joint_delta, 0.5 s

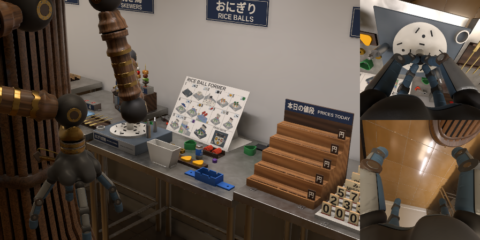R joints 106 84 -126 141 57 -73 2, 300 -445 240, 0 0 -100, 77 64 0, 195, tips 0 -110 179, 109 0 179, 0 109 179, -109 0 179. L joints -8 14 119 121 -13 -113 -86, 1 619 142, 0 0 -100, -85 -52 0, 16, tips 0 17 179, 15 1 177, 0 -19 181, -23 -2 182. Torso joints 517. Base. Camera 875 -1433 883, -27 90 -33, 96 29 1

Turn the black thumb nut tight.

R501500500499500501499500t500500500m500500500r500500500 L499497497500500494496499t500500500i502499501m501502498r506501497 B500500500
